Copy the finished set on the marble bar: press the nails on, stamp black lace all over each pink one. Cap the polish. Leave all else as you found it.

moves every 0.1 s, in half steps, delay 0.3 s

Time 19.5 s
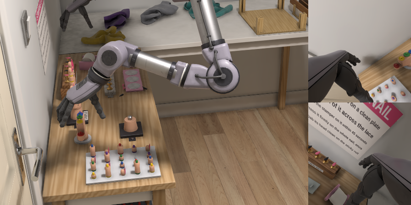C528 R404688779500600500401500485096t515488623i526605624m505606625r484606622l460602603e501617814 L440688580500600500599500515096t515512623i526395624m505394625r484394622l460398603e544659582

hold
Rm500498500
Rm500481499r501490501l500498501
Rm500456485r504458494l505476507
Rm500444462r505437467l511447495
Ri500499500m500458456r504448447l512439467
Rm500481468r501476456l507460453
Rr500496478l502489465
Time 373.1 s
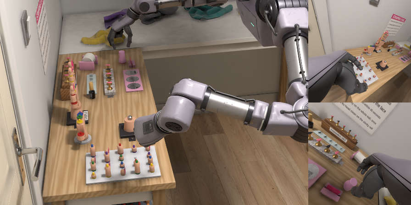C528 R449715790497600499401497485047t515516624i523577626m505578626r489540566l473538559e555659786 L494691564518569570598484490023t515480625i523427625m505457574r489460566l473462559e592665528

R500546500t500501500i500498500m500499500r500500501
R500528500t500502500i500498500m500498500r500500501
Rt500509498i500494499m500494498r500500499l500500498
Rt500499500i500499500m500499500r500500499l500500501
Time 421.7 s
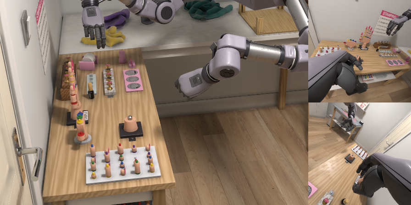C528 R440677704501600497527497404033t514523624i523571625m505571625r489540566l473538559e497664752 L522691635497569572597485519023t515480625i523427625m505457574r489460566l473462559e625664625

B496483508
B498492504
hold
hold
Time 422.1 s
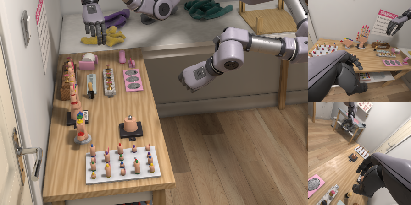C528 R439677711501600497531497405033t514523624i523571625m505571625r489540566l473538559e493664763 L524691646494569572596485523023t515480625i523427625m505457574r489460566l473462559e628664642

hold
hold
hold
R500506500e500506500 L500506500e500506500
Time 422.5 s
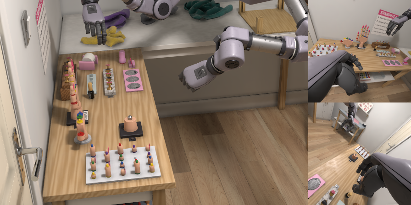C528 R439677711501600497531497405033t514523624i523571625m505571625r489540566l473538559e493664764 L525691646493569572596484524023t515480625i523427625m505457574r489460566l473462559e628665645

R500520500e500520500 L500520500e500520500
R500538500e500536500 L500538500e500536500
R500550500e501546502 L500550500e499548503
R500554500e503548501 L500554500e499552505
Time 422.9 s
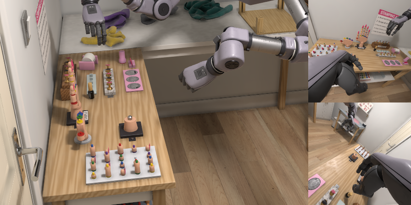C528 R439678711501600497531497405033t514523624i523571625m505571625r489540566l473538559e493665764 L524692646493569572596485523023t515480625i523427625m505457574r489460566l473462559e628665645

R500548500e503546501 L500548500e499546503
R500542500e500544500 L500542500e500542500
R500540500e500542500 L500540500e502540499
R500542500e500542500 L500542500e500542500
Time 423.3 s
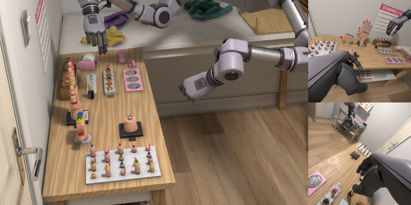C528 R439689711501600497531497405033t514523624i523571625m505571625r489540566l473538559e493673764 L524703646493569572596484523023t515480625i523427625m505457574r489460566l473462559e628674646

R500538500e500540500 L500538500e501538497
R500524500e496534498 L500526500e503528494
hold
hold
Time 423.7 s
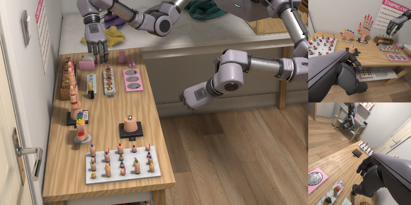C528 R439698712501600497531497405033t514523624i523571625m505571625r489540566l473538559e493683764 L524712647493569572596484523023t515480625i523427625m505457574r489460566l473462559e628684646

hold
L500502500
hold
R500502500 L495500503t500501500i500499501
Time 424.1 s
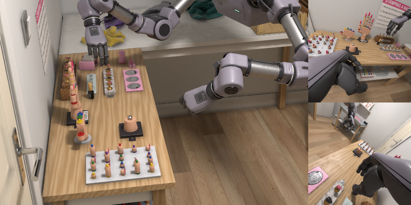C528 R439699711501600497531497405033t514523624i523571625m505571625r489540566l473538559e493687764 L524714646493569572596485524023t515480625i523427625m505457574r489460566l473462559e628687645

L476502511
L454506524i500499500
L425510538500498500500
L405510548
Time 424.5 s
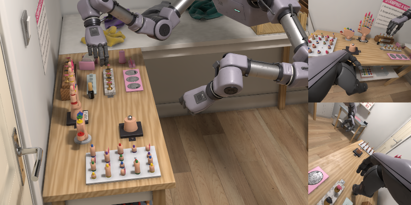C528 R439700711501600497531497405033t514523624i523571625m505571625r489540566l473538559e493687764 L524714647494569572596484523024t515481625i523426626m505457574r489460566l473462559e628688645

L395510554500498500500
R495502499 L395510554
R488512491 L398512552
R474526483 L396512553498498501500
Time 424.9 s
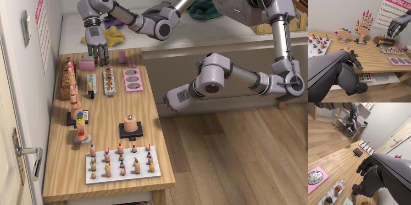C528 R439700711501600497531497405033t514523624i523571625m505571625r489540566l473538559e493687764 L507716655493569572596484524025t515481625i523426626m505457574r489460566l473462559e608706656

R455542473 L397510554
R444550467 L397510554500498500500
R452542472 L396510553
R468528481 L396510553497498499500
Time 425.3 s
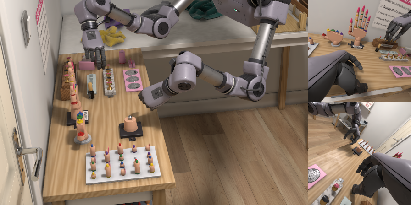C528 R435703709501600498531497405033t514523624i523571625m505571625r489540566l473538559e491685764 L485718666492568572596485525025t515481625i523426626m505457574r489460566l473462559e578715675

R485514490 L396510553497496499500
L399512553
L400512551
L395512551
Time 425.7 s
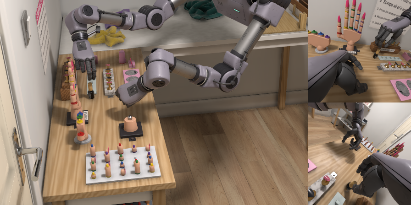C528 R426711704502600498531497405033t514523624i523571625m505571625r489540566l473538559e486675763 L463720677492569572595484526025t515481625i523426626m505457574r489460566l473462559e556711690

L397510550499496503500
L406510545
L426510536
L450506522
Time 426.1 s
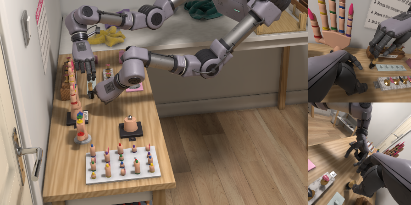C528 R426711704501600497531497405033t514523624i523571625m505571625r489540566l473538559e485674763 L441722688492569572595484526025t515481625i523426626m505457574r489460566l473462559e540700698

L476504507500496500500
hold
L501502497
hold
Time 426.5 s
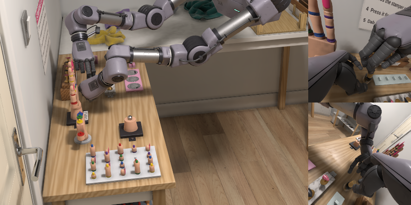C528 R426711704501600497531497405033t514523624i523571625m505571625r489540566l473538559e485674763 L427724695491569572595484527025t515481625i523426626m505457574r489460566l473462559e530687700

hold
hold
hold
hold
hold
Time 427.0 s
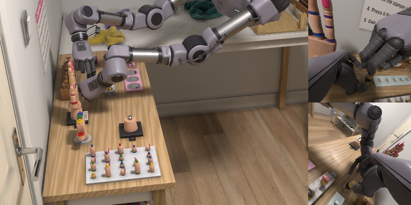C528 R426711704501600497531497405033t514523624i523571625m505571625r489540566l473538559e485674763 L427724695490569572595484529025t515481625i523426626m505457574r489460566l473462559e530686700

L501500497
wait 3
R498518501 L496514516
R498536501 L492528530
R499546503 L492534539
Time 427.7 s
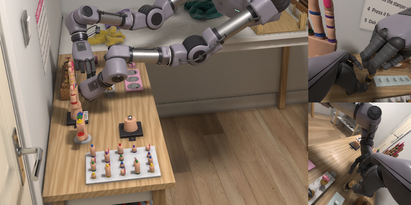C528 R426711704501600497531497405033t514523624i523571625m505571625r489540566l473538559e485674763 L427724694490569572595484529025t515481625i523426626m505457574r489460566l473462559e530687699

R498544501 L493532536498500501500
R497528499 L494520522
hold
Ri500501501m500500501 L498498501
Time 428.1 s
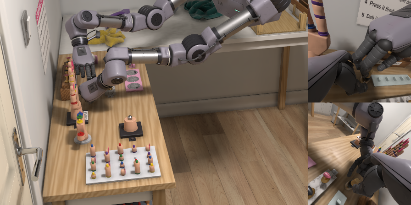C528 R426717704501600497531497405033t514523624i523571625m505571625r489540566l473538559e486675763 L426728699490568572595484529025t515481625i523426626m505457574r489460566l473462559e529686702

Rt501502500 Lt500498500i500501500
Rt501505500i500497500m500496500 Lt500494500i499505500
Ri500495500m500495500
Rt500504500i500495500m500494500 Lt500495500i499505500
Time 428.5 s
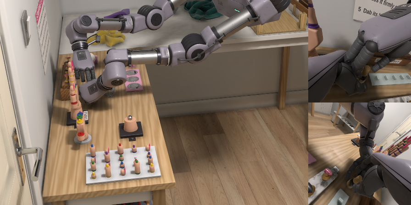C528 R425721704501600497531497405033t514523624i523570625m505571625r489540566l473538559e485675764 L425731702489569572595485529025t515481625i523426626m505457574r489460566l473462559e529686703

Rt500503500i500496500m500495500 Lt500495500i499505500
Rt500503500i500495500m500495500 Lt500495500i499505500
Rt500503500i500495500m500495500 Lt500495500i499505500
Rt500503500i500495500m500495500 Lt500495500i499505500
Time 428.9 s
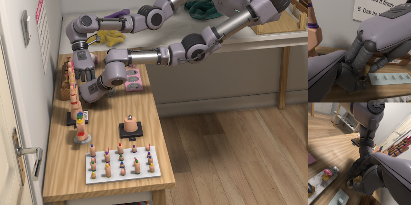C528 R426721704501600497531497405024t515528624i522566625m505567625r489540566l473538559e485675764 L425731702489569572595485529017t515475625i522431626m505457574r489460566l473462559e529687704

Rt500504500i499495500m500495500 Lt501494498i500506498
Rt500504500i499495500m500494500 Lt502482494i499518493m500500497r500499498l500500498
Rt500504500i499495500m500499500 Lt504470488i498529487r500500497
Rt500499500i499494500 Lt504468486i497531485m500500497l500500497
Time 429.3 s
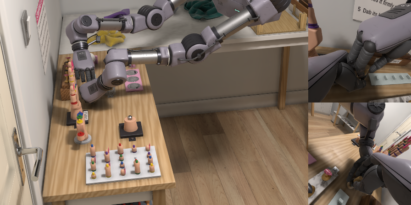C528 R426721704501600497531497405015t515531624i522560625m505561626r489540566l473538559e485675764 L425731702489569572595485529010t515471625i522435626m505457574r489460566l473462559e529686704

Rt500506499i500496499m500495498 Lt505468486i497531484m500500497r500500497
Rt501518494i499491496m500488495r500500498l500500498 Lm500500497r500500497l500500498
Rt502525490i499489494m500486493r500500497 Lm500500497l500500498
Rl500500497 Lt507469487m500500497r500500497l500500498
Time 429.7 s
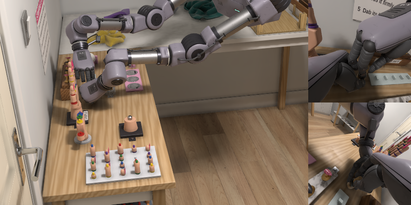C528 R426721704501600497531497405010t516533625i521556626m505559626r489540566l473538559e485675764 L425731702489569572595485529007t513469624i522437625m505457571r489460563l473462557e529686704

Rt502523491i499488495m500486494r500500497
Rr500500497l500500498 Li497532484m500500497r500499497l500499498
Rl500500498
R500500500500502500500m500486493r500500497l500500498 Lm500500497r500499498l500499498
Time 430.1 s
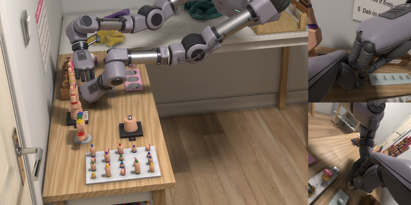C528 R426721704501600497531497405006t516535624i521554625m505557626r489540563l473538557e485675764 L425731702490569572595485529007t512468624i522437625m505457568r489460560l473462555e529686704

R500500500500516500500
R500500500500530500500r500501497l500501498
R502500499500538500500 Lm500499499r500499499l500499499
R502500499502540499500r500501498l500501498
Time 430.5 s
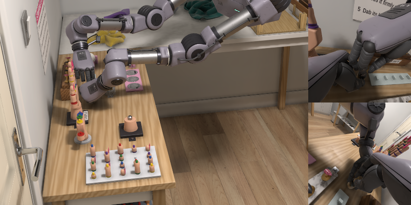C528 R426721704501600497531497405006t516535624i521554625m505557626r489540560l473538555e485675764 L425731702490569572595485529007t513469624i522437625m505457565r488459557l473461553e529686704

R502500499502538499500r500501498l500501498
R499500498501538502500
R500500500501540502500r500501499l500501499
R500500500500540500500
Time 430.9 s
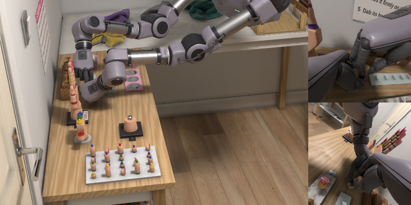C528 R426721703501600497506497400006t516535624i521554625m505557626r488541557l473539553e492685764 L425731702490569572595485529007t513469624i522437625m505456563r488458556l472460551e529686704

R500500500500538500500 Lt508469487m500499500r500499500
R499500498500538500500
R499500498500538500500t504523491i499491496m500485493l500501500
R499500498501538502500t505525490i499490496m500484492
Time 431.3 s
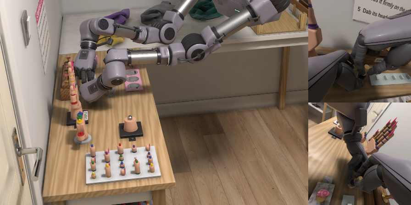C528 R426721703500600497477497403006t514535624i521553625m505558626r488543556l472540551e499692763 L425731702490569572595485528007t513468624i522436625m505456563r488458556l472460551e529686704

R498500501503540501500t506528488i499489495m500482491
R500500500502538499500t507531486i499488495m500480490
R498500501500524500500t508533484i499487494m500480489
Rm500479489
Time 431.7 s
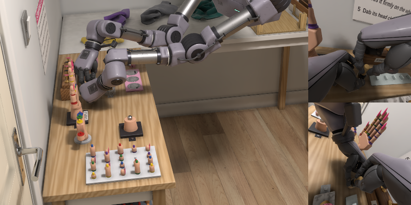C528 R425721703499600497451497413005t513535624i521552625m505558626r488543556l472540551e505695760 L425731702490569572595485528008t513468624i522436625m505455563r488457556l472460551e529686703

Ri499489495
hold
R500500500502496499500
R503500501502476499500
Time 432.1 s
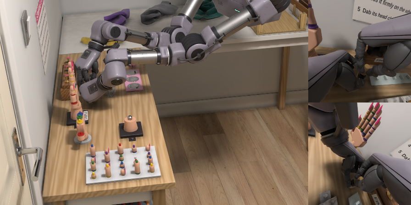C528 R425721703498600497436497423004t512535624i521551624m505558626r488543556l472541551e508696758 L425731702490569572595485528008t513468624i522436625m505455563r488457556l472460551e529686703

R504500502501460502500t507525490i499491496m500484492
R502500503500468500500t502509498i500497499m500494498
R501500502500486500500t499500500i500499500m500501500 Lt509469486
Rt498499500i500500499
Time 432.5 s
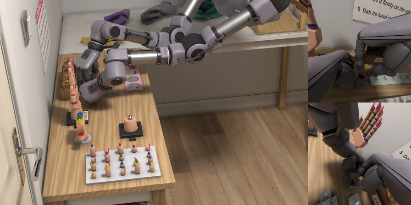C528 R426721703499600498441498419004t513535624i521551624m505558626r488543556l472541551e507696759 L425731702490569572595484528008t513468624i522436625m505455563r488457556l472460551e529686703

Ri500500499
Rt500500499i500500499m500500499
Rt500498500i500502500m500502500
Rt501494499i501509500m500506499r500499503l500499502
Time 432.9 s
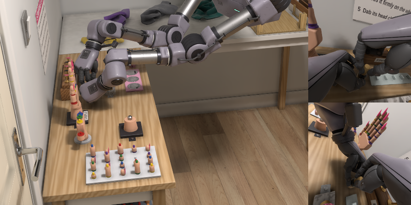C528 R426721703498600498454497411008t513533624i521553625m505560627r488543556l472541551e505695760 L425731702490569572595485529008t515469624i522436625m505455563r488457556l472460551e529686704

Rt502493500i501513500m500507499r500498506l501498505
Rt502496500i501513500r500497507l501497506 L500500500
R500500500500494500500t502500501i500505501m500501500r500499506l500498505
R495500503500468500500i500500501r500500504l500499504 Lt506469486
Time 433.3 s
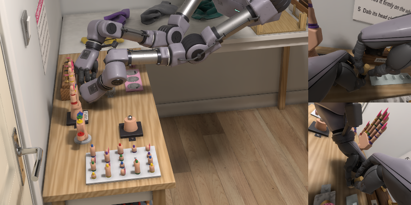C528 R426721703498600498454497411013t512531624i521556624m505563626r488542556l472540551e505695760 L425731702489569572595485529008t515469624i522436625m505455563r488457556l472460551e529687704

R491500505500438500500m500498500r500500503
R490498506500422500500
R495498503499424498500t500503500i500498500m500498500
R498498501499450498500t500505500i500495500m500495500
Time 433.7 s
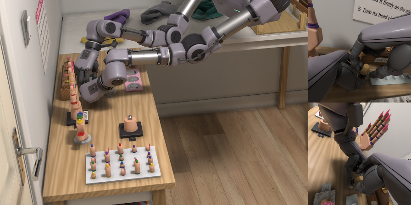C528 R426721703499600498462497408024t515528624i522567625m505567626r489540564l473537558e502694761 L425731702489569572595485529008t515469624i522436625m505455563r488457556l472460551e529687704

Rt500505500i499495500m500495500
Rt500505500i499494500m500494500
Rt500505500i499494500m500494500
Rt500505500i500499500m500494500
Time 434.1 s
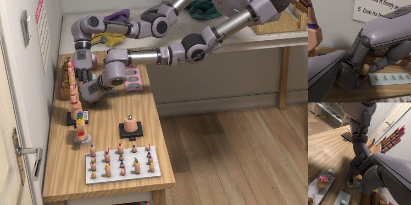C528 R424721704500600498510498401019t515531625i522564626m505564626r489540566l473537559e490683764 L425731702489569572595485529008t514468624i522436625m505455563r488457556l472460551e529687704

Rt501506498i500496498m500497498
Rt502519493i499490496m500492495r500501498l500500498
Rt503525489i499486495m500489494r500500497
Rt503523490l500500497
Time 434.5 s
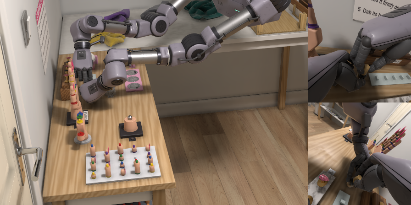C528 R424721704500600497511497401010t515534625i522560626m505558626r489540566l473537559e490683764 L425731702489569572595485529008t514468624i522436625m505455563r488457556l472460551e529686704

Ri499486495m500489495r500500497
Rr500500497l500500498
Rl500500498
Rr500500497l500500498
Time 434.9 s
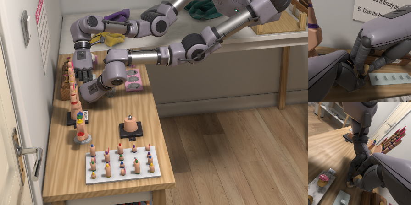C528 R425721704500600497511497401007t515537624i522559626m505558625r489540563l473537557e490683764 L425731702490569572595485529008t514468624i522436625m505455563r488457556l472460551e529687704

hold
R500500500500502500500r500501497l500501498
R501500502500514500500
R501500502500528500500
